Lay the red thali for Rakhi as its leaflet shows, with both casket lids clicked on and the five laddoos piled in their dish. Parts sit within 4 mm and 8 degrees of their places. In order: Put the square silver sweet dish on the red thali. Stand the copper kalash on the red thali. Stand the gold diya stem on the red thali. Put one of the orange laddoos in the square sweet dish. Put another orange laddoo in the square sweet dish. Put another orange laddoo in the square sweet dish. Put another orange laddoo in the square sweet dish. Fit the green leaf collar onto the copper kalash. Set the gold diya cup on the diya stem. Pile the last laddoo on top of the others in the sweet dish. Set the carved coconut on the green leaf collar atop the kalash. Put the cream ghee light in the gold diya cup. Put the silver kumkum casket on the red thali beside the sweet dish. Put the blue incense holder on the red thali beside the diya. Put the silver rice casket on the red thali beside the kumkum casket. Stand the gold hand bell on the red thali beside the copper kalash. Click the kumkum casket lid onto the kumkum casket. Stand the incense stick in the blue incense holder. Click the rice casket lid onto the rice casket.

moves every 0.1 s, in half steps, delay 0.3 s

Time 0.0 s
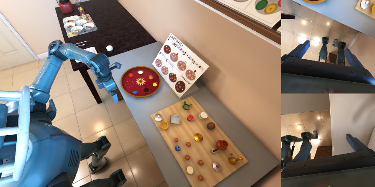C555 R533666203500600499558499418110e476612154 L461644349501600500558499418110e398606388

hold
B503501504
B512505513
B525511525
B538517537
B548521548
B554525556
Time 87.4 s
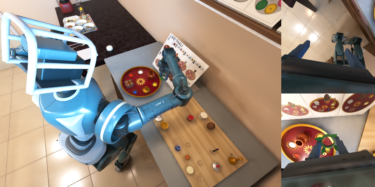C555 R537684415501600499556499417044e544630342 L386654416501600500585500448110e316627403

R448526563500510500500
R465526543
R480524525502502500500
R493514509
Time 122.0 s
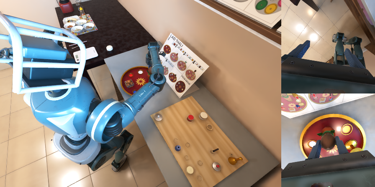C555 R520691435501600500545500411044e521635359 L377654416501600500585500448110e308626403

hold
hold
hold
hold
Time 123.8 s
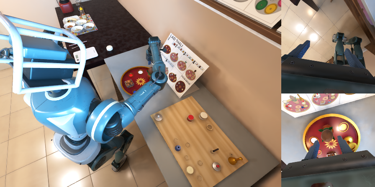C555 R521677430501600501545500411058e526629354 L377654417501600500585500448110e308627403

R529488387498500500500
R529492387
R531494387
R531496385
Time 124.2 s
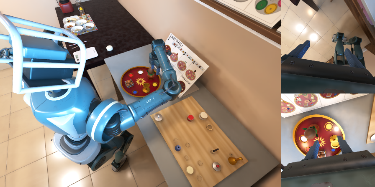C555 R526673411501600501545500411058e540629334 L377654416501600500585500448110e308626403

R529500385
R529506387
R529514389
R529524389
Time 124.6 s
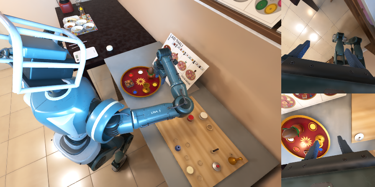C555 R533671385501600501545500411058e547630311 L377654416501600500585500448110e308626403

R530532391
R530538393
R528540395
R528540395
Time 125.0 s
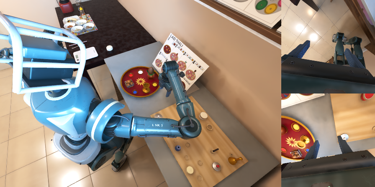C555 R539675365501600500545500411058e547630287 L377654416501600500585500448110e308626403

R528540395
R528536395
R528530393e443478411
R528524391e437482418
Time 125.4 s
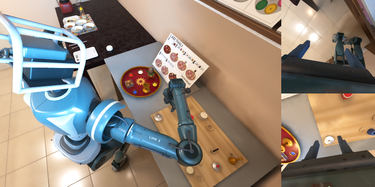C555 R545683343501600500545500411058e539628264 L377654416501600500585500448110e308626403

R530516391
R530508391
R529506389
R529506387
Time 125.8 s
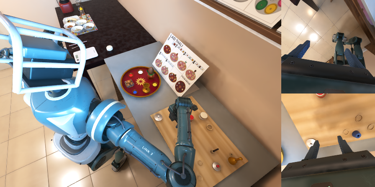C555 R551689320501600500545500411058e526624247 L377654416501600500585500448110e308626403

R531508389e439492459
R530510391
R530514391
R530516393
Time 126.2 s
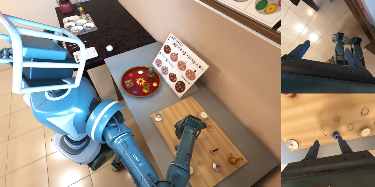C555 R557690297501600500545499411058e512620236 L377654416501600500585500448110e308626403

R527520403500500500500
R522524420
R514524447
R508522471
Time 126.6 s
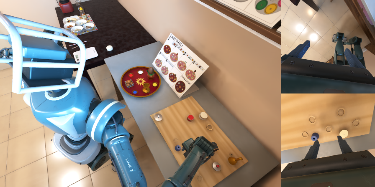C555 R563693274500600499545499411058e503619231 L377654416501600500585500448110e308626403

hold
hold
hold
R502514500
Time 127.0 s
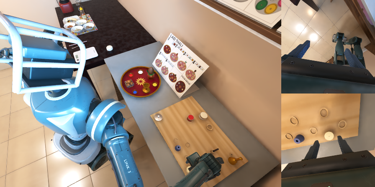C555 R566698264500600499546500411058e502619231 L377654416501600500585500448110e308626403

R502530500
R500538500e510512503
R500534500e510514503
R500526500e504512501
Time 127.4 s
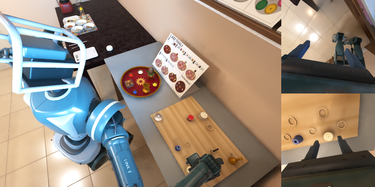C555 R566700264500600499546499411058e503620231 L377654416501600500585500448110e308626403

R500518500e508508503
R500510500e506500503
Re500500500
hold
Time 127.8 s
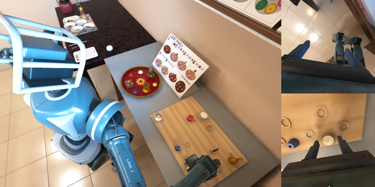C555 R566706264500600499546499411058e505622231 L377654416501600501585500448110e308626403

hold
R500500500500500500469
hold
hold
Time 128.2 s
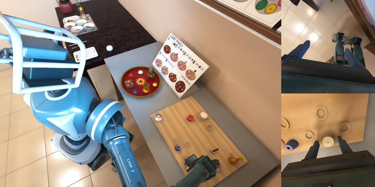C555 R566707264500600499546499411058e505622231 L377654416501600500585500448110e308626403

hold
hold
hold
hold
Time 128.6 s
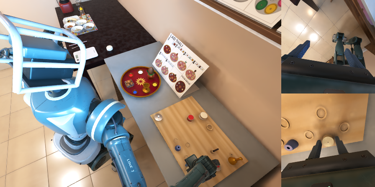C555 R566707264500600499546499411035e505622231 L377654416501600500585500448110e308626403

R500500502500500500492
hold
hold
hold
hold
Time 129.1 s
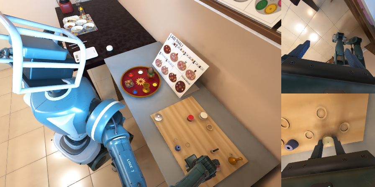C555 R566707265500600499546499411033e505622232 L377654416501600500585500448110e308626403

hold
R497482504
R494462513
R482454542
R469458570
R462468591
R459480599e525504512
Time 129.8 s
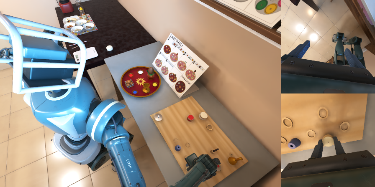C555 R565702267500600499545499411033e504620231 L377654416501600500585500448110e308626403

R458490603e538510520
R458494605e545512525
R456498605e554510534
R456498603e559514541
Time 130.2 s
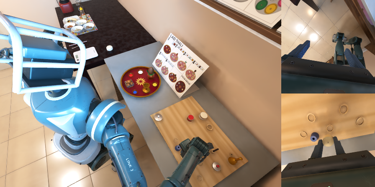C555 R557696286501600499545499411033e508620234 L377654416501600500585500448110e308626403

R456492603e563516550
R458486603e565518554
R459478601500500500500
R459472601
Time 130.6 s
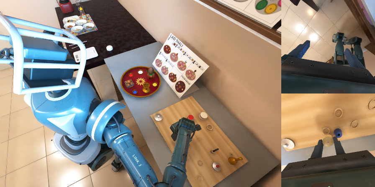C555 R548695307501600499545499411033e520623242 L377654416501600501585500448110e308627403

R459468599
R461464597
R461464597
R459468599
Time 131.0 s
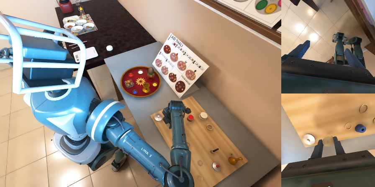C555 R539691329501600499545499411033e534627256 L377654416501600500585500448110e308626403

R459476601
R458484603e535504616
R458496603
R458502603
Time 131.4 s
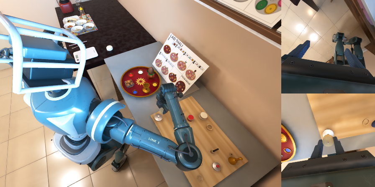C555 R531684349501600500545499411033e545630278 L377654416501600501585500448110e308626403

R458508603
R458510603
R458514605
R458516603
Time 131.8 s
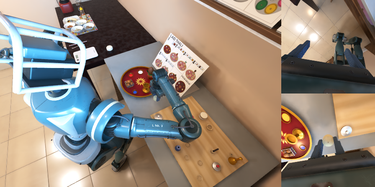C555 R522683371501600500545499411033e548632303 L377654416501600501585500448110e308626403

R462520593
R468524578
R480526556
R489522533
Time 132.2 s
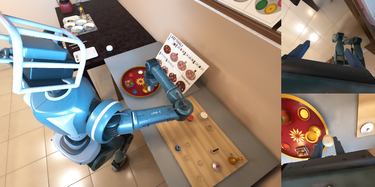C555 R513686392501600499545499411033e544634326 L377654416501600501585500448110e308626403

R496514514
hold
hold
hold
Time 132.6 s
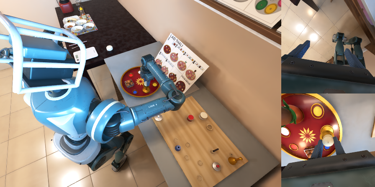C555 R509690402501600500545500411033e540637334 L377654416501600501585500448110e308626403

hold
hold
R502500498
hold
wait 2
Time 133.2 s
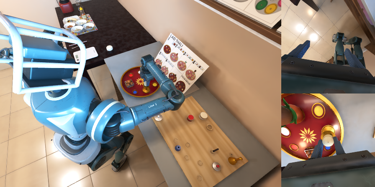C555 R509691402501600500545500411033e540637333 L377654416501600500585500448110e308626403

R498502500
R498506500
R498510502
R500512502
R500512500
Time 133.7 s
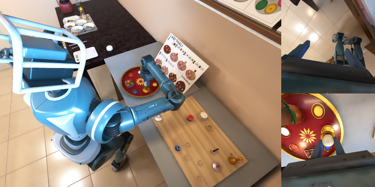C555 R509691402501600500545500411033e540637333 L377654416501600500585500448110e308626403

R500512498
R500514500e500498500
R500514500
R500512500
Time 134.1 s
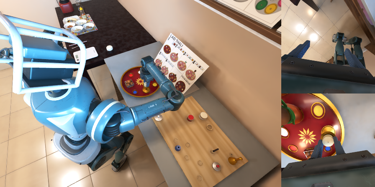C555 R509694402501600500545500411033e540638333 L377654416501600500585500448110e308626403

R500512500
R500500500
hold
hold
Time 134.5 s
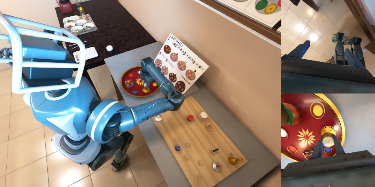C555 R509695403501600501545500411033e540638333 L377654416501600501585500448110e308626403

hold
hold
hold
R500500500500500500527
hold
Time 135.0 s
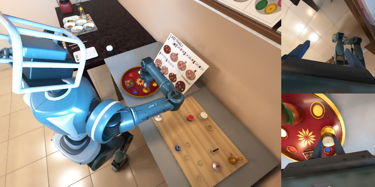C555 R509695403501600500545500411033e540638333 L377654416501600500585500448110e308626403

hold
hold
hold
hold
R502494498
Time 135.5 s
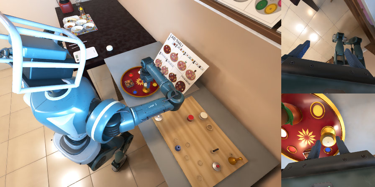C555 R509695403501600500545500411057e540638333 L377654416501600500585500448110e308626403

R507476495
R519460483
R544458460
R568466439
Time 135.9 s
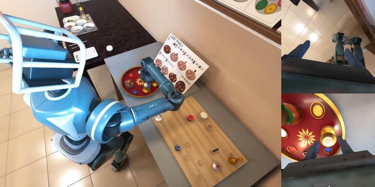C555 R510693402501600500545500411060e540637333 L377654416501600500585500448110e308626403

R581476429
R586482426
R588490424e516488407
R588498424e510488406
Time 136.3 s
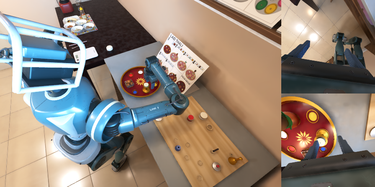C555 R522686391501600501545500411060e546634319 L377654416501600500585500448110e308626403

R588510424e504490416
R588518424
R588520426
R586520426
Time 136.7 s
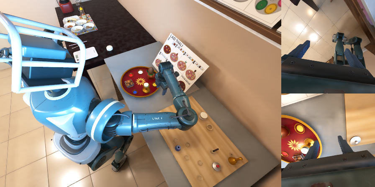C555 R538685377501600500545500411060e548632300 L377654416501600500585500448110e307626403

R586518424
R588516424
R590516424
R586520428
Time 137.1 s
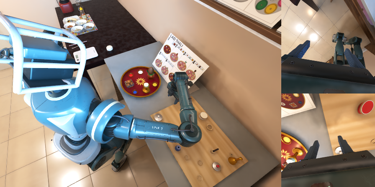C555 R559690360501600500545500411060e546632285 L377654416501600500585500448110e308627403

R576524435
R563526447500500500500
R542526464
R523522481
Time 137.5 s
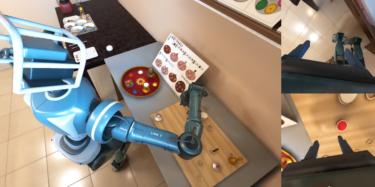C555 R576694345500600499545499411060e544632277 L377654416501600500585500448110e308627403

R507512493
hold
hold
hold
